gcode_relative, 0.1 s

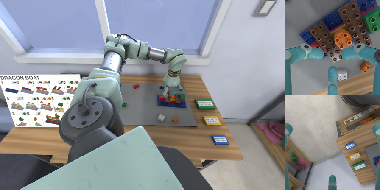R 426 -154 382, 0 0 -100, 0 100 0, 142, tips 0 -82 147, 71 41 147, -71 41 147. L 467 423 94, -1 -1 -100, 79 -61 0, 34, tips 0 26 133, 22 -12 132, -22 -12 133. Base. Head 59 46. Camera 67 70 611, 35 60 -72, 86 -51 0

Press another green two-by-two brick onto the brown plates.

T2 G91 G1 X-22.0 Y5.4 Z-0.5 A0.0 B-0.1 C0.7 S35.2
